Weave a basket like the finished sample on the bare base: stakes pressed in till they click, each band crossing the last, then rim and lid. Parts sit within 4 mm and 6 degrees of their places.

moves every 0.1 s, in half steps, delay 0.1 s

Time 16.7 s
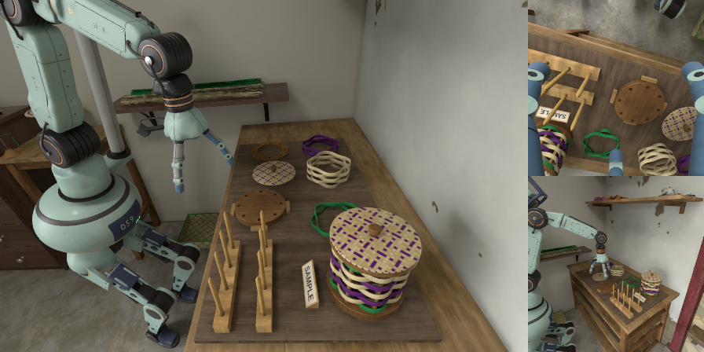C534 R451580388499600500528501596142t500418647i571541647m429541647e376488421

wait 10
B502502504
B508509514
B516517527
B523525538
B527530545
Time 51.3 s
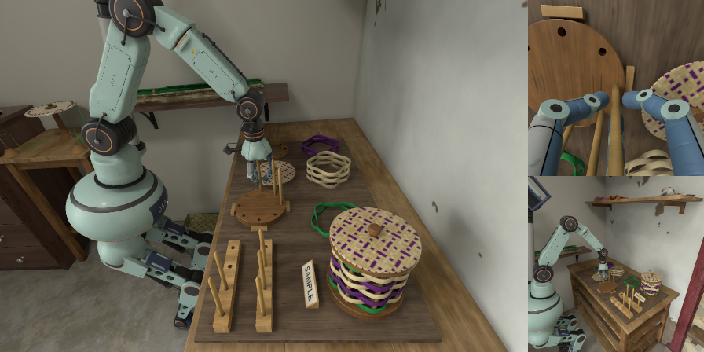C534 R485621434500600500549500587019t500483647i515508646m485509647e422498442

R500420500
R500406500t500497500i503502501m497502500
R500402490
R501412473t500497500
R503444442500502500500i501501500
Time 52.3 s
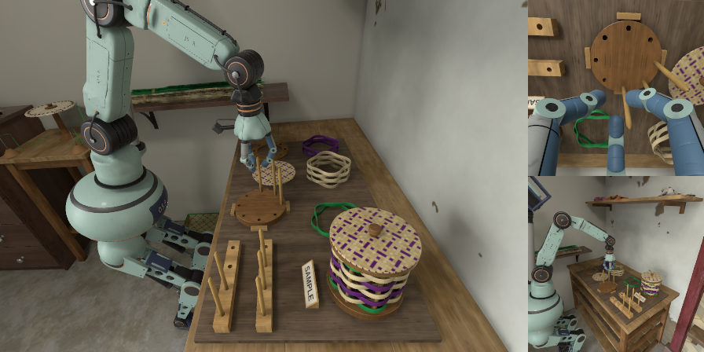C534 R486594404500600501551499586026t500479647i518510647m482511647e413494435

R505504397
R505504397498502500500
R505502395
R502502394498502498500
R503502396498504498500
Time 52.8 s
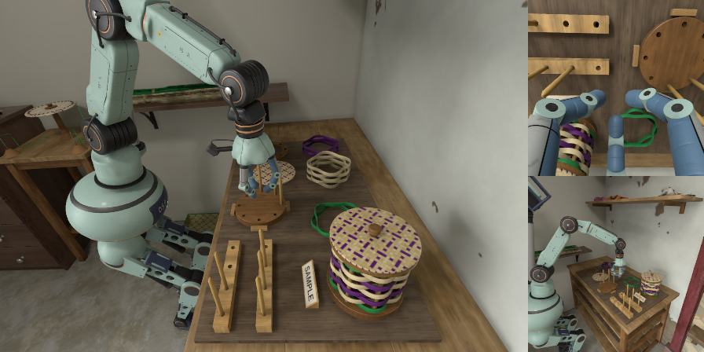C534 R487595375500600501552500585026t500479647i518510647m482511647e420501422

R503504400
R505530418
R504562444
R501586473
R500598492
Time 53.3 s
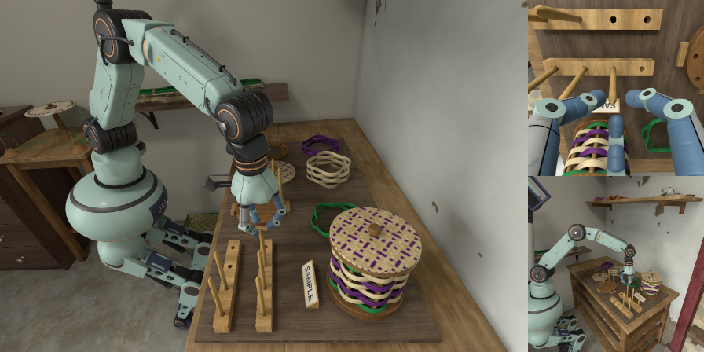C534 R487607356500600500553500585026t500479647i518510647m482511647e427511410

R500590500
R500576500
R500554502
R500532502500502500500
R500516500
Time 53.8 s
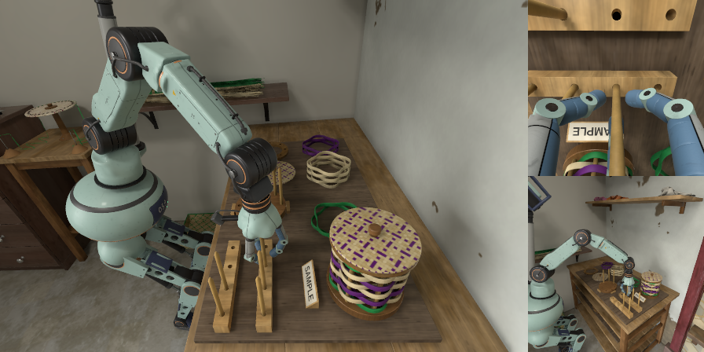C534 R487625356500600500554500584026t500479647i518510647m482511647e431518406

hold
hold
Rt500506500i495498500m505497500
hold
Rt500506500i495497500m505497500
Rt500506500i495497500m505497500
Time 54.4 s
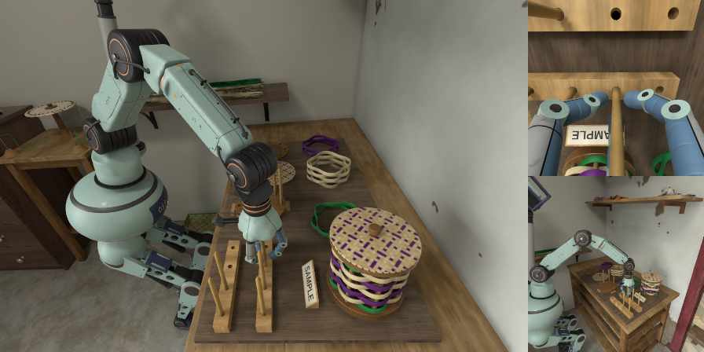C534 R487626356500600500554500584017t500484647i514509647m486508647e431518406

Rt500506500i495497500m505497500
Rt500506500i495497500m505497500
Ri495497500m505497500
Rt500503498i495497497m505497497
Rt500506496i491495494m509495494
